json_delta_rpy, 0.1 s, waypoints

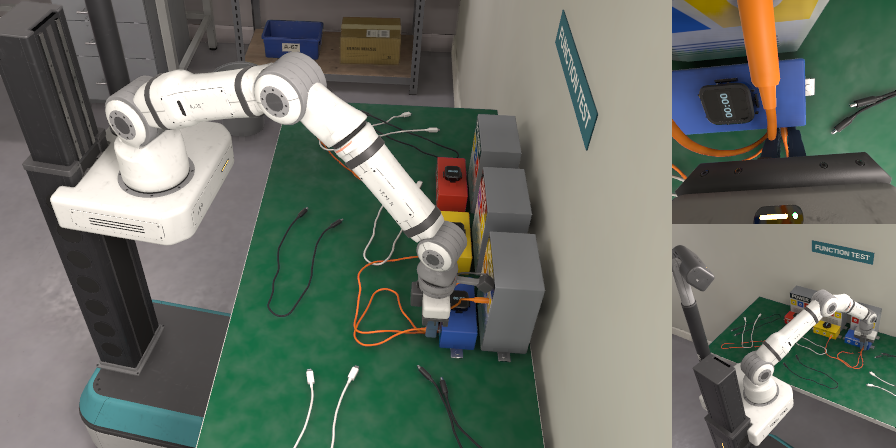R 698 -189 29, 1 0 -100, 14 -99 0, 9. Base. Camera 719 -1058 1090, -17 71 -68, 97 23 0

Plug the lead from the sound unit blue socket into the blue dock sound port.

{"arm": {"position": {"x": 0.2, "y": 0.0, "z": -0.3}, "rotation": {"roll": -0.1, "pitch": 0.5, "yaw": 0.0}, "grip": 0.13}}
